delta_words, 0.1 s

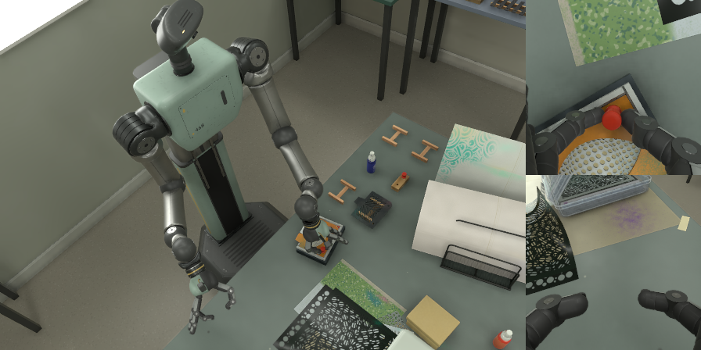R -335 1333 466, 42 57 -71, -86 0 -51, 43, tips 0 -32 129, 23 99 133, 0 29 130, -23 102 129. L -3 1462 731, 18 97 -18, -90 9 -42, 14, tips 0 15 143, 23 -85 142, 0 -16 145, -23 -85 142. Base. Camera 2293, -12 80 59, 99 15 0

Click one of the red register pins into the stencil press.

R down 1 close 1t500500500i500504497m500500500r500500500 L right 0 open 4t500502500i500499499m500498500r500499499 B500500500
